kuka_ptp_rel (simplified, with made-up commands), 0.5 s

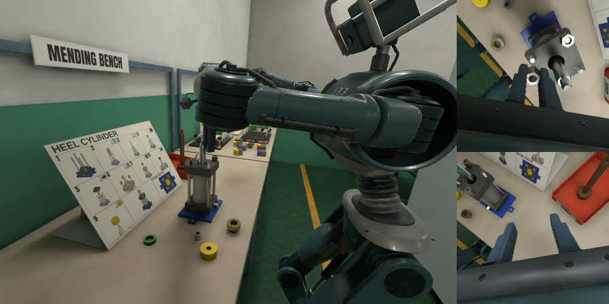R joints 104 74 -88 117 -78 63 -2, 468 -240 309, 45 45 -77, 71 -71 0, 49. L joints 95 23 -83 94 -85 99 116, 458 62 242, 0 1 -100, 70 -71 -1, 17. Torso joints 402. Base. Camera 255 674 430, 22 -93 -30, -97 -24 5

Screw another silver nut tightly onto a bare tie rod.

L: PTP_REL {A1 -2.06, A2 0.35, A3 -1.27, A4 0.66, A5 -1.98, A6 -1.97, A7 -0.02}
L: GRIP(0.2)
